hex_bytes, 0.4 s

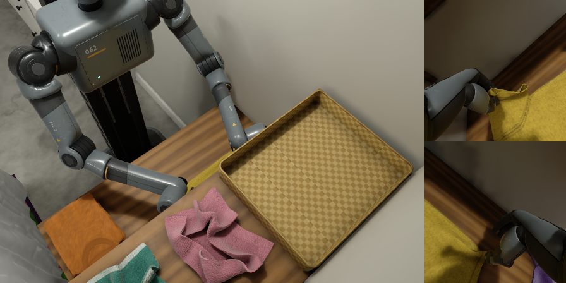R -12 1155 258, 4 100 -4, 64 -6 -77, 45, tips 17 16 123, 26 78 125, 6 78 125, -15 78 121. L 231 1125 436, 9 98 -17, -50 19 84, 0, tips 16 -47 120, 24 -57 124, 6 -57 124, -13 -52 121. Base. Camera 2010, 2 87 49, 100 -2 0

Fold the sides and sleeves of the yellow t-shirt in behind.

7FD7FC7FE80080080086B80080080080080080080080080080080080084B9537108757BD6D3FFF800800800800800800800800800800800800800800800
